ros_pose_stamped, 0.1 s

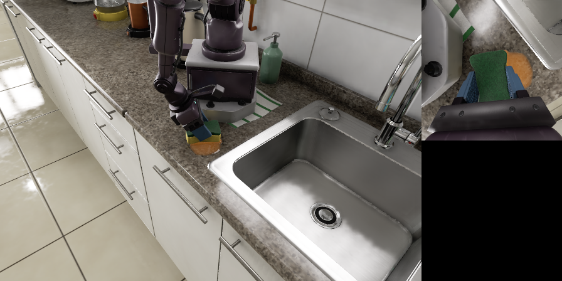R 184 -42 930, -12 49 -87, 97 24 0, 52. Camera 818 27 1449, -75 -5 -66, -9 100 2
pose: {position: {x: 0.1844, y: -0.0420, z: 0.9303}, orientation: {x: -0.594, y: -0.761, z: -0.158, w: 0.205}}
gripper: {position: 0.0522}

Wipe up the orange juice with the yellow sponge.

pose: {position: {x: 0.1849, y: -0.0411, z: 0.9263}, orientation: {x: -0.594, y: -0.762, z: -0.160, w: 0.205}}
gripper: {position: 0.0500}
